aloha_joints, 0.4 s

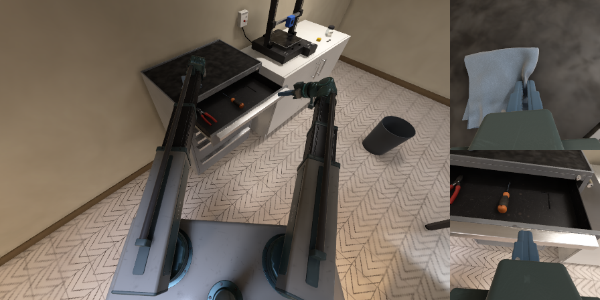R joints 19 126 129 51 -69 -75, 807 -246 173, 57 57 -59, 72 -70 1, 0. L joints 1 174 198 -11 -54 13, 963 219 125, 58 17 -79, 20 -98 -6, 6. Torso joints 678. Camera 33 3 765, 56 3 -83, 6 -100 0
[0.013, 0.174, 0.198, -0.197, -0.943, 0.232, 0.08, 0.328, 0.126, 0.129, 0.884, -1.211, -1.304, 0.00, 0.678]

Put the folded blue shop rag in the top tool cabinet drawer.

[0.013, 0.169, 0.193, -0.215, -0.892, 0.245, 0.00, 0.328, 0.126, 0.129, 0.884, -1.211, -1.304, 0.00, 0.678]
